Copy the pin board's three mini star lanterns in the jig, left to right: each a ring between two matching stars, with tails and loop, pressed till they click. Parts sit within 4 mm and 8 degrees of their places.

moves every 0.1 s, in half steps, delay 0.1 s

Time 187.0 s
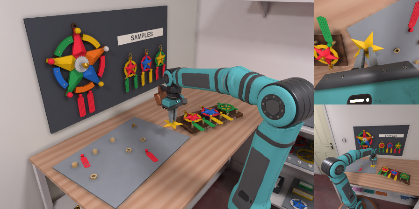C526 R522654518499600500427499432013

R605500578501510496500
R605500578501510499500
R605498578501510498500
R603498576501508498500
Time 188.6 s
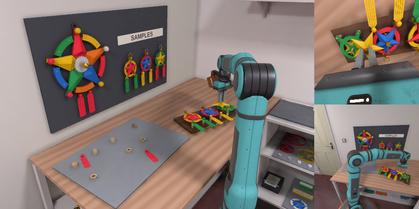C526 R596655574499600500414499450013

R549508535
R532512521
R520516514
R510512506
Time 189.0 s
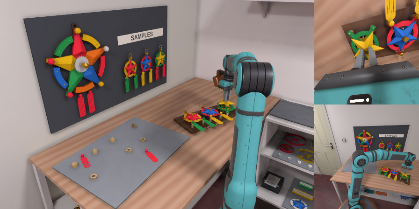C526 R603658580500600500413500450013

hold
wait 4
R500498496
hold
hold
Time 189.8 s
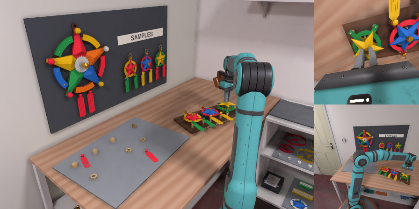C526 R603658580500600500413500450013

hold
R501502498498510499500
R501504498498520499500
R501510498498518499500
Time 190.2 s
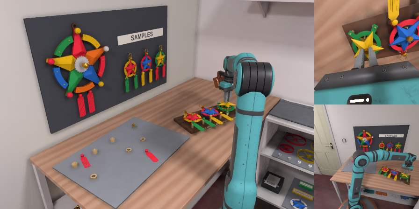C526 R603659580500600500410500457013

R501512498
R501514498
R501512498
R501512498
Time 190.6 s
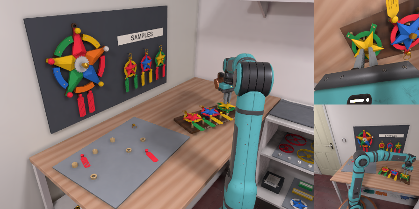C526 R603662580500600499409500459013

R501510498
hold
hold
hold
